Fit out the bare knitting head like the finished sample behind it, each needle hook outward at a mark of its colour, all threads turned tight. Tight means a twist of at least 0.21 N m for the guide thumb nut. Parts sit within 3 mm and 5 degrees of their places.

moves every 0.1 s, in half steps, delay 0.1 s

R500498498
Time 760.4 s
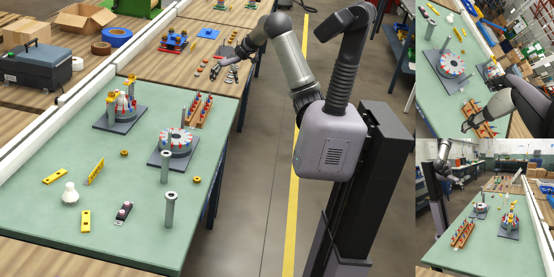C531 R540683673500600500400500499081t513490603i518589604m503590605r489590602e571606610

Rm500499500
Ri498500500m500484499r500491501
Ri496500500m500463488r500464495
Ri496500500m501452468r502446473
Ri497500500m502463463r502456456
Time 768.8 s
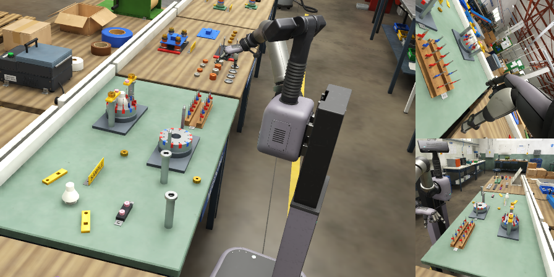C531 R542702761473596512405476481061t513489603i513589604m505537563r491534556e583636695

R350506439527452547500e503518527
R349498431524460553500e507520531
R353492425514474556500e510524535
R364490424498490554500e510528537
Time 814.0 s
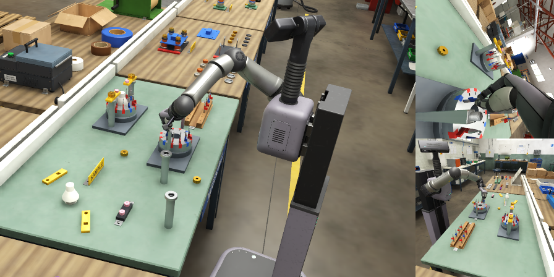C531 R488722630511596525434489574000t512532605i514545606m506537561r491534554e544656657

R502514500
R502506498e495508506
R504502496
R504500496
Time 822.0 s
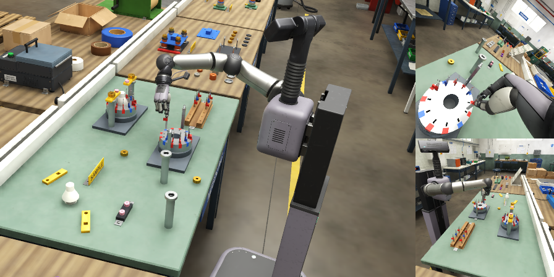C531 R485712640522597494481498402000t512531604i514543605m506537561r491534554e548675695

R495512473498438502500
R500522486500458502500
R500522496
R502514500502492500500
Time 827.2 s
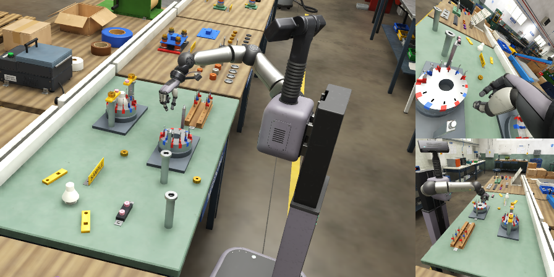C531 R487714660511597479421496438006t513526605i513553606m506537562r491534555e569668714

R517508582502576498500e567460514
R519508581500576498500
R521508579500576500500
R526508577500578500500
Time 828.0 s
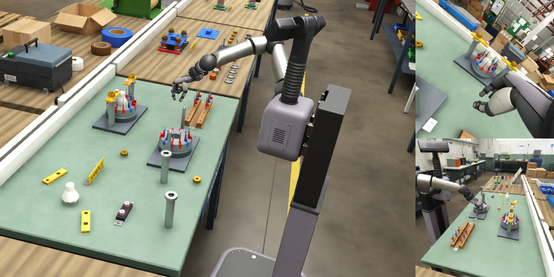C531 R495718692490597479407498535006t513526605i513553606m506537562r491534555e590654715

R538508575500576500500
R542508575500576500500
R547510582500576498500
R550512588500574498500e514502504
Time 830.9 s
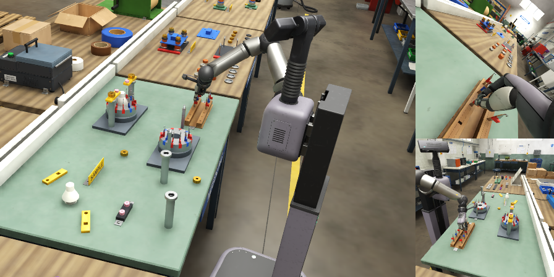C531 R514734730478597504520500598000t513533605i514546606m506537562r491534555e583653713

R500460496500490500500
R501460492500476500500
R496466481500458500500e545498511
R490472467502440500500e551504516
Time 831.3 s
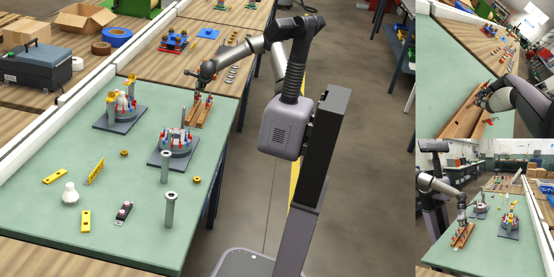C531 R514727730478597502511500599000t513533605i514546606m506537561r491534554e587651712

R480476445502430500500e545504513
R474476425502428500500e531502508
R468476408502430500500
R465476399502430502500
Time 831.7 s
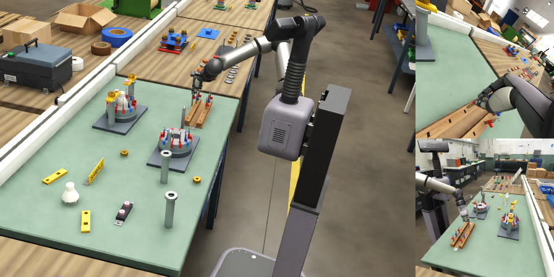C531 R510723719479597494468499595000t513533605i514546606m506537561r491534554e595651714

R465482401500430502500
R468484408500428502500
R469484416500428500500
R471484418500426500500e493510505
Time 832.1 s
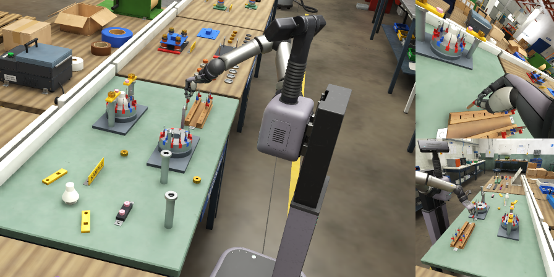C531 R505720703482597486434498575000t513533605i514546606m506537561r491534554e595650714

R469484418500426502500e487514507
R471486416500426502500e481516508
R471484418500426502500e471518507
R469484416500426502500e463526508
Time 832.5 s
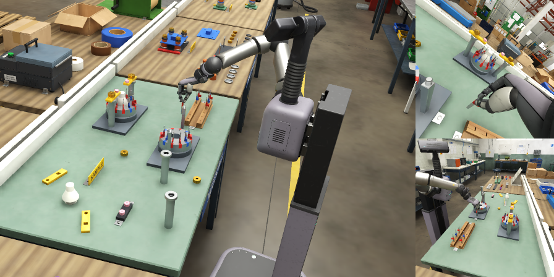C531 R499717686491597479405498532000t513533605i514546606m506537561r491534554e593652714

R469484416500426502500e454536511
R469486416500426502500
R469486416498426502500
R470486412498426502500
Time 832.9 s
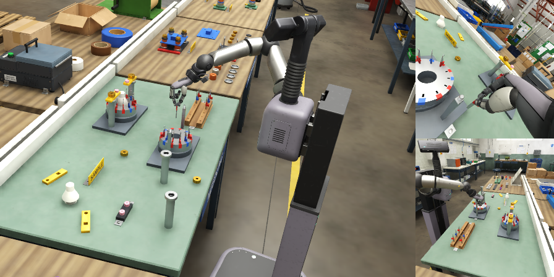C531 R494714671501597477401497486000t513533605i514546606m506537561r491534554e584657716

R467484402498428502500
R463484395500428502500
R465488399500428502500
R472494412498428502500e407548449
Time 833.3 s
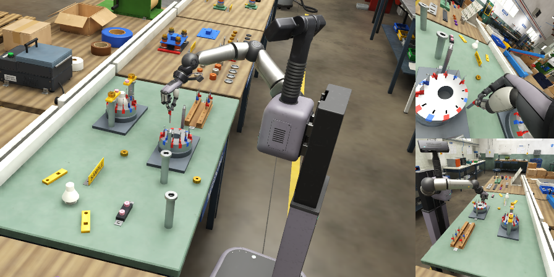C531 R488712654511597479418497444000t513533605i514546606m506537561r491534554e569664712

R479502435498428502500e421552451
R487508456498432502500e429550450
R493518475498450502500
R497524488500472502500
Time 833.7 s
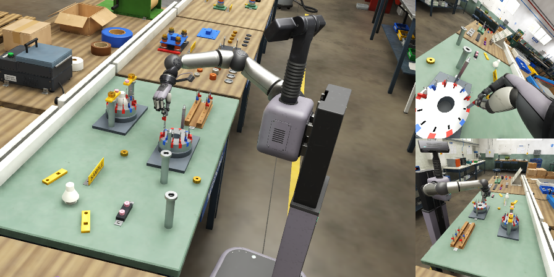C531 R484712643519597484450495414000t513533605i514546606m506537561r491534554e554673703

R500520496500488502500
hold
hold
R502498498
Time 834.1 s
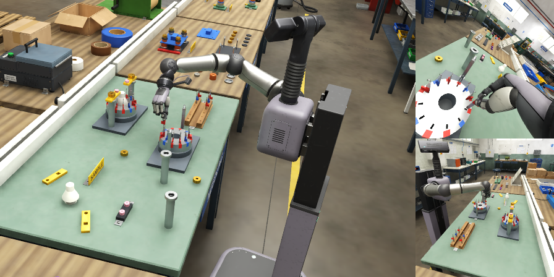C531 R484716642519597485457494410000t513533605i514546606m506537561r491534554e551676700

hold
hold
R502500498502496498500
R502500498502492498500
R502500496502488500500
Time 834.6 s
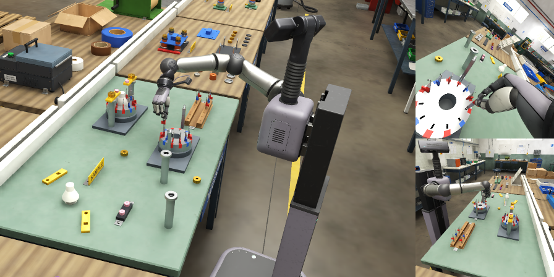C531 R484716642519597485458495410000t513533605i514546606m506537561r491534554e551676700

R502500496502488500500
R502502498502492500500
R502506498
R502510498
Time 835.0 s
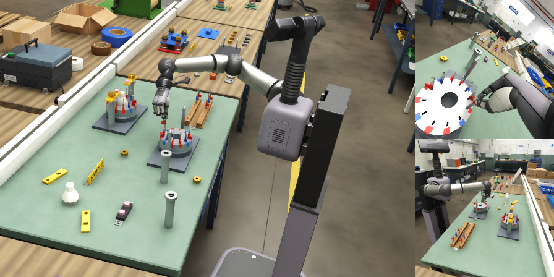C531 R484716642520597488464496407000t513533605i514546606m506537561r491534554e549677698

R502512498
R500510498
hold
hold
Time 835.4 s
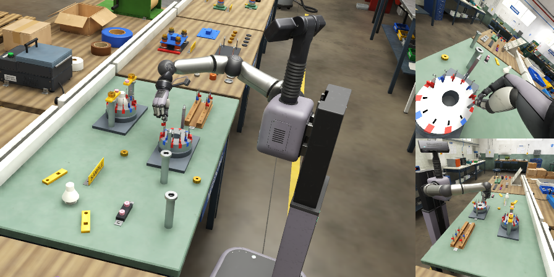C531 R484718642521597488464496407000t513533605i514546606m506537561r491534554e549677699

hold
R502510496500496500500
R502524496502494502500
R503534494502494502500
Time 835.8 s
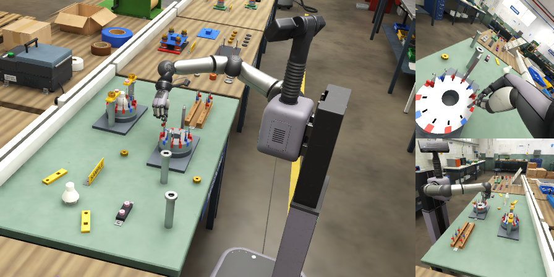C531 R484719642521597488465496406000t513533605i514546606m506537561r491534554e549678698

R503534494502494502500
R502526496
R502516498502498500500
R502506502
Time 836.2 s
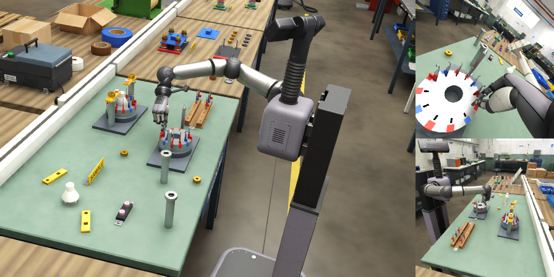C531 R484724642520597490468497405000t513533605i514546606m506537561r491534554e548680698

R502500502
R502498502
hold
hold
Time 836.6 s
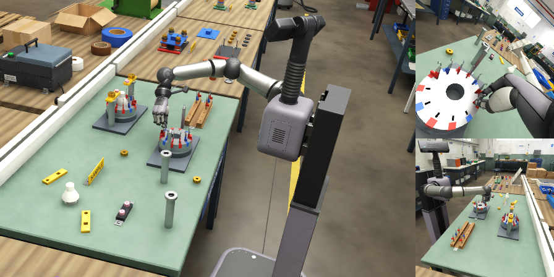C531 R485726642520598491469497405000t513533604i514546606m506537561r491534554e548681698

hold
Rt500501500i500499500
R500500496t500501500i500499500
Rt500498500i500501500
R501496494t500497500i500503500
R501480494t500495500i499505500
R500460496500502500500t500495500i499505500
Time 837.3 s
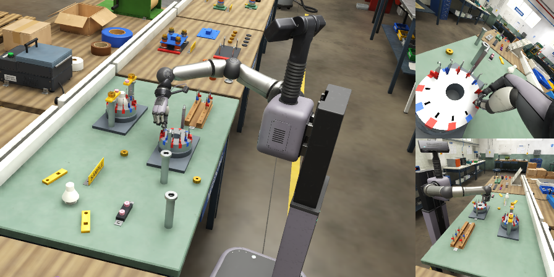C531 R484726642520598491468497405000t513531605i514547606m506537561r491534554e548680698

R502448500500516500500m500500501r500500501
R505446507500534500500
R510454521500554500500e549462546
R516464538500566500500
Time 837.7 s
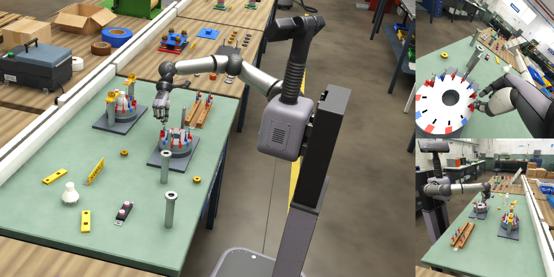C531 R484718642519598489460497408005t512527605i513551606m506537562r491534555e551676700

R522476559500572500500
R528486576500572500500
R532494590500572500500
R537502599500572498500e598468545
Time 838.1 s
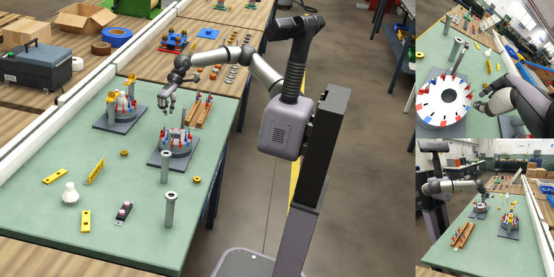C531 R487713652513598482425498434005t513527605i513552606m506537562r491534555e564667710

R537506599500572498500
R534510594500572498500
R532510590500572500500
R530508588500574500500e570468504
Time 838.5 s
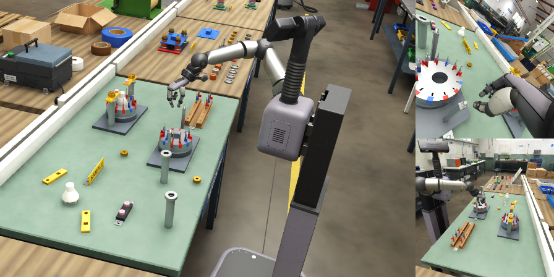C531 R494714670504598478403498474005t513527605i513552606m506537562r491534555e581661717

R532508588500574498500e562472501
R532508588500574498500e553478498
R530510588500574498500e545482497
R530510588500576500500e536488498
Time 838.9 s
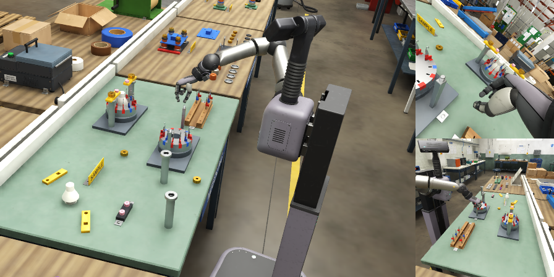C531 R499716687494597478402499520005t513527605i513552606m506537562r491534555e593656718

R530510588500576500500
R530508588500574500500
R530510588500574498500
R530510590500574498500
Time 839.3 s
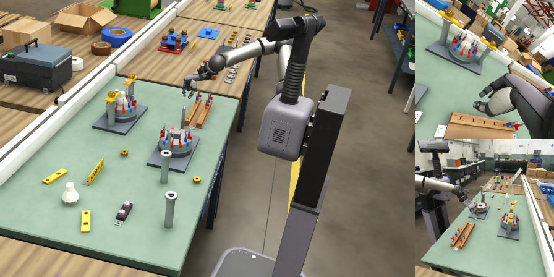C531 R505718704485597483422499563005t513527605i513552606m506537562r491534555e599654717

R532510594500572500500e504502500
R533512598500568500500e504508504
R535514601500568500500e497508506
R533518596500570498500e484504502
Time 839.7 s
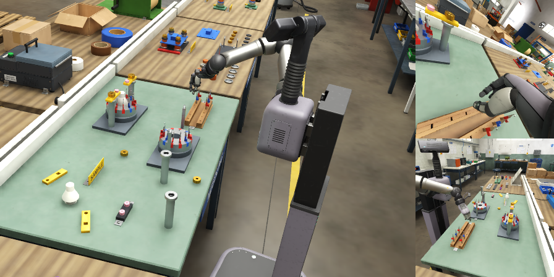C531 R510720722479597490458500591005t513527605i513552606m506537562r491534555e601655717

R527518580500572498500
R520522559500570500500
R510530533502558500500
R504540515502542500500
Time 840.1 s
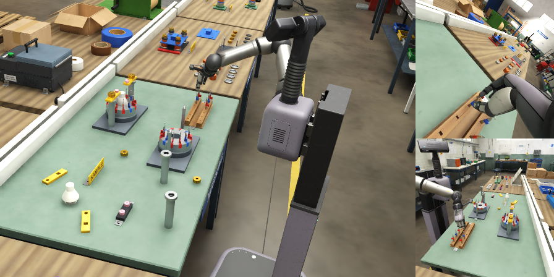C531 R515724738477597499501501600005t513527605i513552606m506537562r491534555e596655717

R502546502
R502546498500508500500
R502532498500502500500
hold
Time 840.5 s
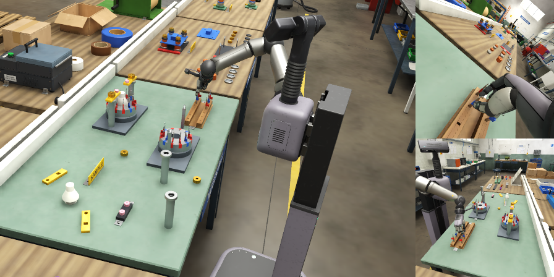C531 R516732740478597504520500598005t513527605i513552606m506537562r491534555e589656716

hold
hold
Rt500505500i501494500
Rt500506500
Ri501493500
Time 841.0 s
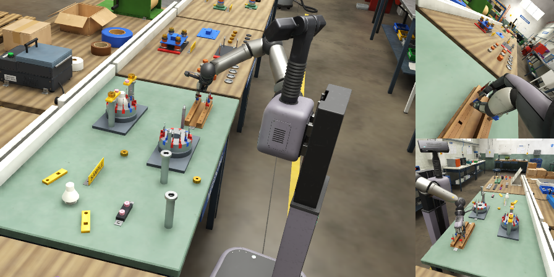C531 R516734740478597504520500598004t513527605i513551606m506537562r491534555e588656716

Rt500505500i501494499
R500494498t500505500
R500482498t500502499e508500501
R500468498500498500500m500500499e514496502
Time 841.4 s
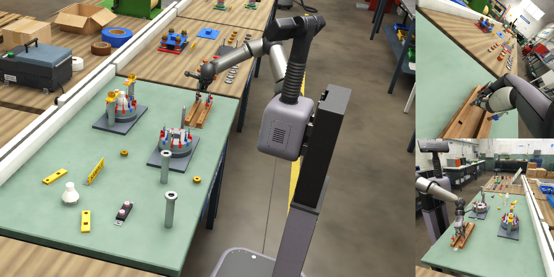C531 R516734740478597504520500598000t512532605i514545606m506537562r491534555e588656716

R498460496500488500500r500500499e524494503
R495458489500474500500e532492504
R485462470502456500500e536494504
R474468449502440500500e532498504
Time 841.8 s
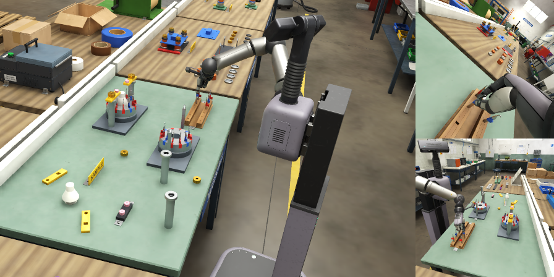C531 R516728740478597503513500599000t512532604i514545606m506537561r491534554e592655717

R456472423502434500500
R446474405502434500500
R441476397502434500500
R441478395500432502500
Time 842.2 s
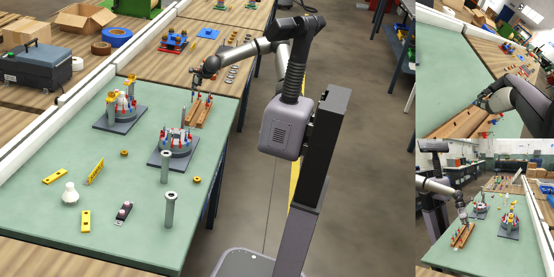C531 R509723727478597495475499597000t512532604i514545606m506537561r491534554e595653716

R445480397500430502500e484500496
R451482398500428502500e484504498
R455482396500426502500e482506500
R459482395500424502500
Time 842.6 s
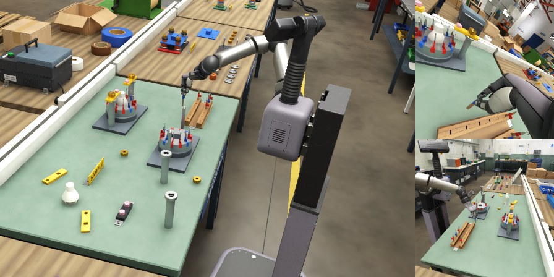C531 R499719708482597487436498576000t512532604i514545606m506537561r491534554e591652714

R464482393500424502500
R470482394500424502500
R474480392500426502500e468518500
R478482389500426502500
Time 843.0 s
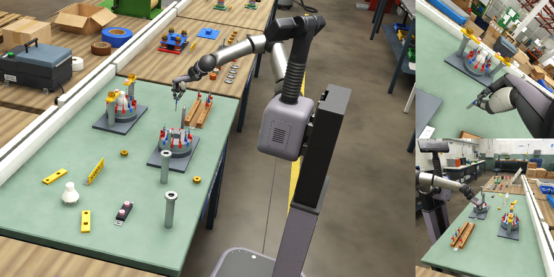C531 R492716689489597480407498538000t512532604i514545606m506537561r491534554e587652714

R483482385500430502500
R485482382498432502500
R485484380498434502500
R487488384498432502500
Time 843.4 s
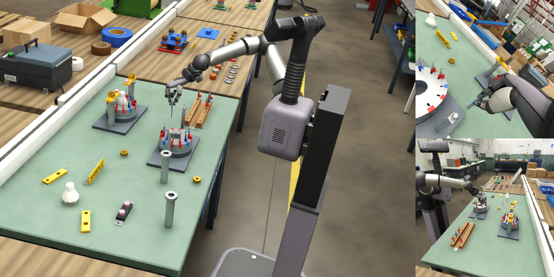C531 R489713668498597477400497494000t512532604i514545606m506537561r491534554e579656713

R489498404500430502500e433552490
R492506429500430502500e440564495
R497518459500448502500
R498526482498470502500
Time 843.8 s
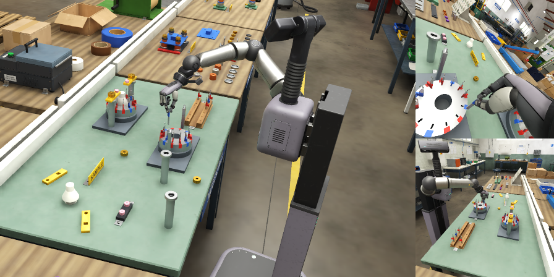C531 R487712650508597478412496452000t512532604i514545606m506537561r491534554e567664710

R501520494
R502510498500496500500
hold
hold
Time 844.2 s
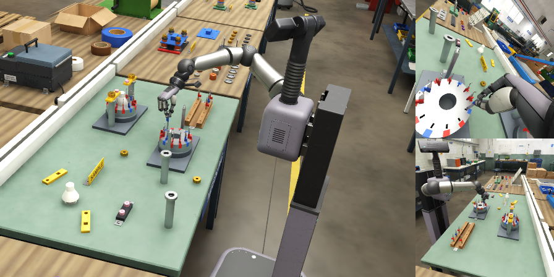C531 R487716648510597478419495441000t512532604i514545606m506537561r491534554e564669710

hold
R502500496502502502500
R503500494502504504500
R503504494
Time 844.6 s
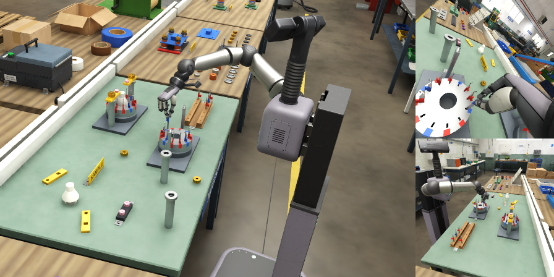C531 R487716648510597478419495441000t512532604i514545606m506537561r491534554e564669710

R502508496502502502500
R502512498
R500514498
hold
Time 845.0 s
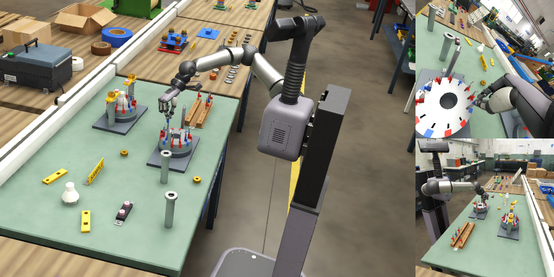C531 R487718648508597479419495442000t512532604i514545606m506537561r491534554e564668711

R500504498
hold
hold
hold
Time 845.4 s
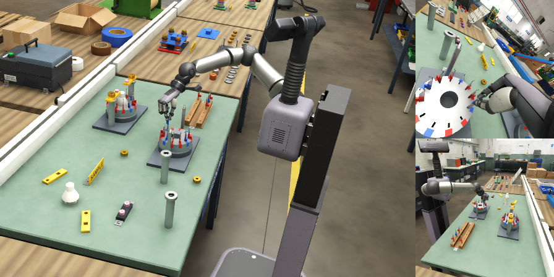C531 R487719648508597479418495442000t512532604i514545606m506537561r491534554e564669711

R500512496502502500500
R500524496502502498500
R500534496502504498500
R500534498502504498500
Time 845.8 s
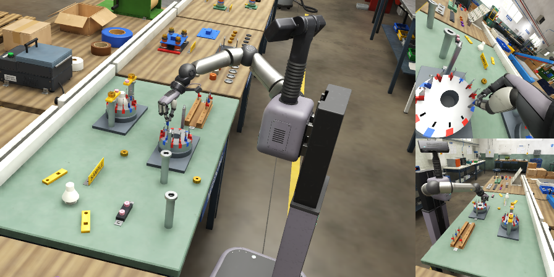C531 R487721648508598480418495443000t512532604i514545606m506537561r491534554e564669710

R500526498
R502514498
R504506498
R504500500
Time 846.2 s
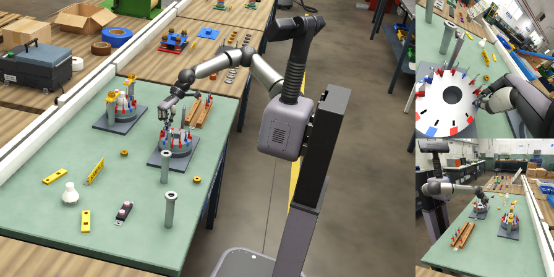C531 R487726648509598480417496444000t512532604i514545606m506537561r491534554e563670710

R504500500
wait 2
R500500498t501501500i500498500
Ri500499500
R498500496t500499500i500501500
R498496496t500498500i500502500
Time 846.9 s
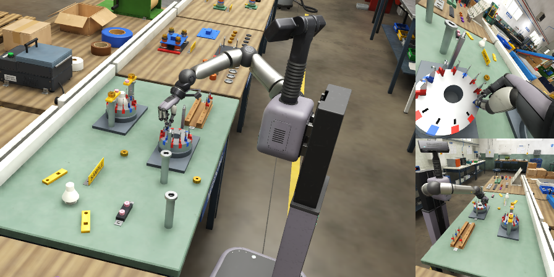C531 R488726648509598480417496444000t512532604i514545606m506537561r491534554e563670710

R498478496t500496500i500504500
R500458498500502500500t500495500i499506500
R502450504500518500500t500495500i498512500m500500501r500500501e518468500
R502456518500538500500t500498500i498510500e530450497
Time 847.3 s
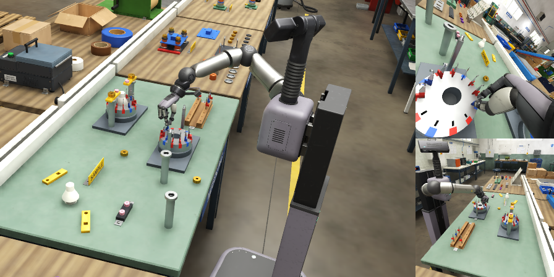C531 R487723648509598480417496445000t512528604i514545606m506537561r491534554e563668710

R505470547500558500500i499504499e544440499
R507484577500568498500i500500499e556438500
R509494604500568498500e560452507
R509500618500564498500e557466510
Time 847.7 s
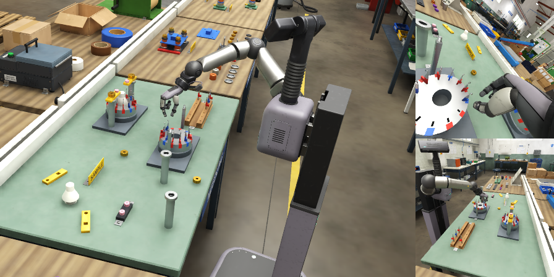C531 R488717656503598479404497473006t512526604i513553606m506537562r491534555e571659710

R509504620500566500500e552468506
R513506616500572500500e545466497
R520506609500576498500e539466490
R527506602500578498500e533470490
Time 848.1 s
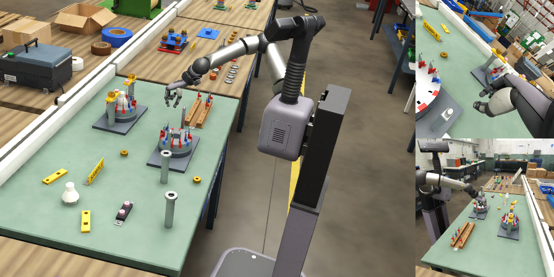C531 R489718678494598479401497515006t512526604i513552605m506537562r491534555e581652711

R537506597500578498500e533476494
R548506594500578500500e532482498
R559506587500578500500e534486500
R567508582500578500500
